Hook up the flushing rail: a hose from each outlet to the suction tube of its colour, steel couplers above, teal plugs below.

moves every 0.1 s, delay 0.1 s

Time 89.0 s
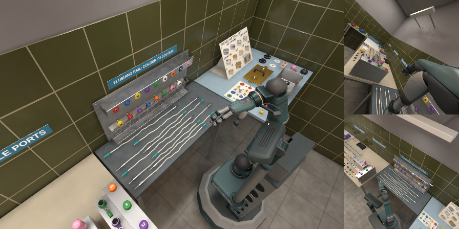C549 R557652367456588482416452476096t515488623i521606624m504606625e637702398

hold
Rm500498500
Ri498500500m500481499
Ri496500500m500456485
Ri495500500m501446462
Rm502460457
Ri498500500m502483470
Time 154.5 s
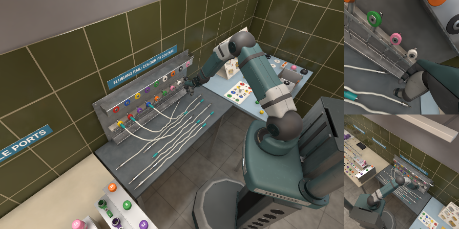C549 R535723489510599504443503582007t515531624i516562625m506543574e571595421

R529519527511488490500
R527519526511489490500
R522516521509491492500
R516512515506494494500
R508506508504497497500
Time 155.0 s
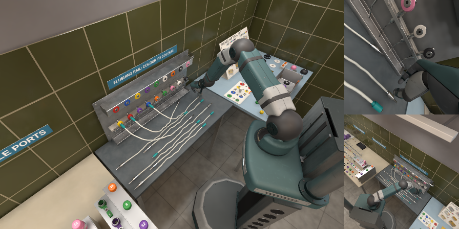C549 R549732503524594524428500570007t515531624i516562625m506543574e576606428

hold
hold
hold
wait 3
R502510499499500500500
R503521498
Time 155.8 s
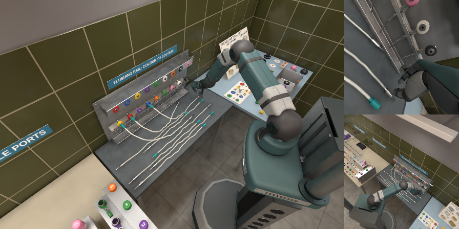C549 R550733504525593527427500569007t515531624i516562625m506543574e577608429

R502525498499501500500
R501522499
R501518499
R501515498
R500508499
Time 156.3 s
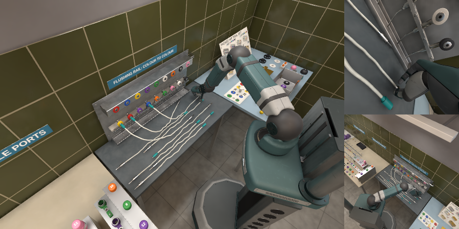C549 R551744503525593525428501569007t515531624i516562625m506543574e576617432

hold
Rt501500500
hold
Rt501505500i500497500
hold
R500502500
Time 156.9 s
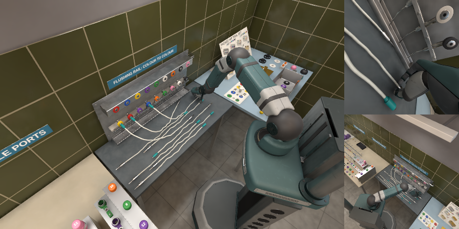C549 R551745504525593526428500569004t515533624i515561625m506543574e576618432

Rt500504500i500496500
Rt500504500i500496500
Rt500504500i500495500
Rt500504500i501494500
Rt500501499i500497499
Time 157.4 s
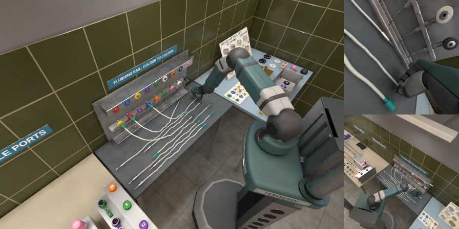C549 R551745504525593526428500569000t515538625i516558626m506543574e576618432

R501502499t501510497i502489496m500500498
R501499499t502519493i504480492m500500497
R501494499t502523491i504476490m500500497
R501486499t501519493i502479492m500500497
R500479500t499513496i499486495m500500497
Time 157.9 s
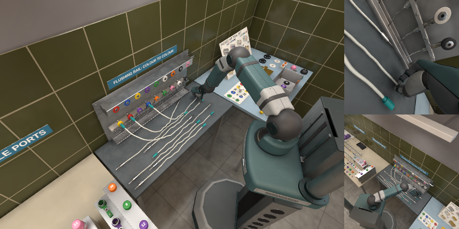C549 R551743503525593526428501569000t518540624i519557626m506543571e576617432

R500478500t498511497i496488496m500500497
R500482500m500500497
R500490500m500500497
Rt503512496i502487495m500500497
hold
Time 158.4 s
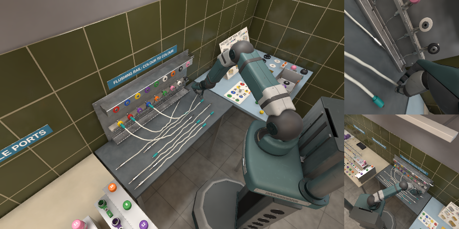C549 R551735503525593526428501569000t513539625i516556626m506543567e577609430

Rm500500497
hold
hold
Rm500502499
hold
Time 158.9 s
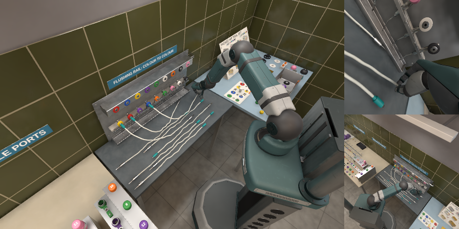C549 R551735504525593526428501569000t513540625i517557626m507544563e577609430

hold
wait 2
R492494491500496498500
R483488481499492496500
R475482471499488495500
R469480465499486494500
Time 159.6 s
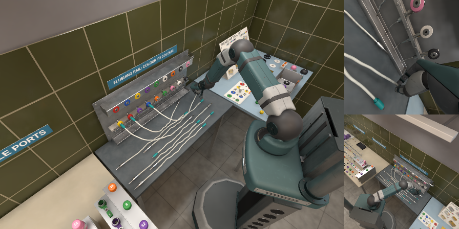C549 R548733500526593527424503565000t513540625i517557626m507545563e575606428

R467479462499485494500t503513496i502486495
R466478461498484493500t503515495i502484494
R466478461498483493500t503517494i502482493
R466478462499483493500t503519493i502479492
R465478461499484494500t504521492i503477491
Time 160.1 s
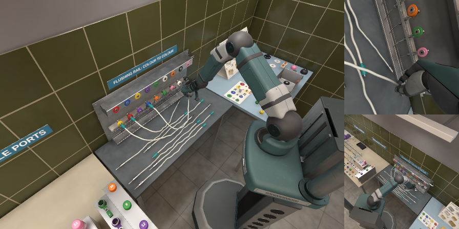C549 R531721481529590533410514541000t514540625i517557626m507545563e567593417

R465478461498484494500t503523490i502476489
R466479461498483493500
R466479461499483494500i504476489
R466479461499483494500
R466479461499483494500
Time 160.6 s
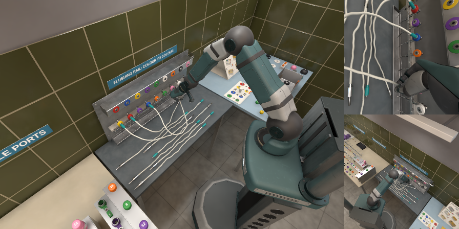C549 R514710461528587540404525512000t514540625i518556626m507545563e560582403

R465479461499483494500
R465479460499483493500
R466478460499483493500
R467479460499483493500
R466479461499484494500
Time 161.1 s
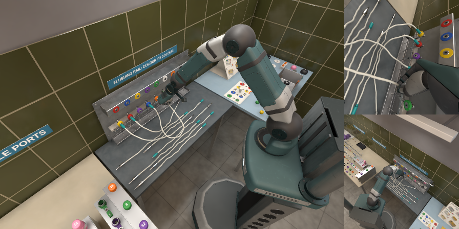C549 R497699441524585547409536481000t513540625i516556626m507545563e556576390

R466480461499484494500t504520492i504479491
R465479461499484493500t504522491i504477490
R465479461499484493500t504520492i504479491
R465479462499484493500t503514496i502485495
R466479463499484493500t503512496i502487495
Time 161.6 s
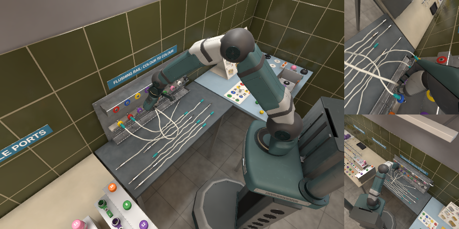C549 R479687421519583553424546455000t513540625i517556626m507545563e551575379

R467481467499486493500t503513496i502486495
R469484473499488493500t503512496i502487495
R475489487499493495500
R482495499500497498500t503513496i502486495
R491499503t504515495i503483494
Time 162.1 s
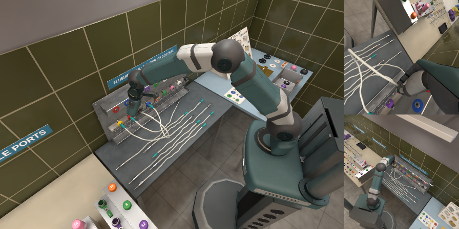C549 R463678406516582555442553438000t513540625i516557626m507545563e543580374

R497500502500500500500t503512496i502486495
hold
hold
hold
hold
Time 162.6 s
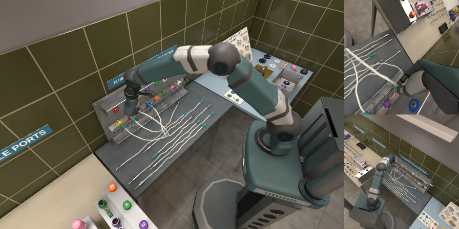C549 R460678407516582555443554438000t513540625i516556626m507545563e542582374

hold
hold
R500499500500502503500
R499498500501504506500
R498497501501506509500
R498497501501507510500
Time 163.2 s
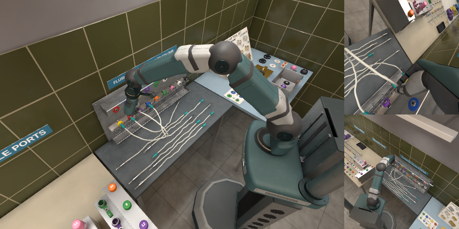C549 R460678407515582555439551440000t513540625i516556626m507545563e543581374

R498498501501506509500
R499499501500505507500
hold
hold
hold
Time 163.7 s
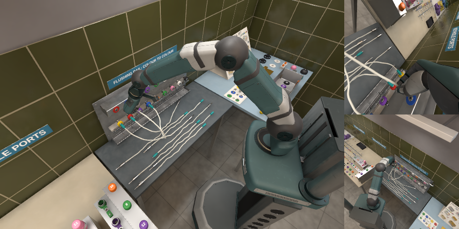C549 R459677408509583555427543447000t513540625i516556626m507545563e546577373

R498499500500498499500
R497498501501497498500
R496499502
R496500503
R497500503
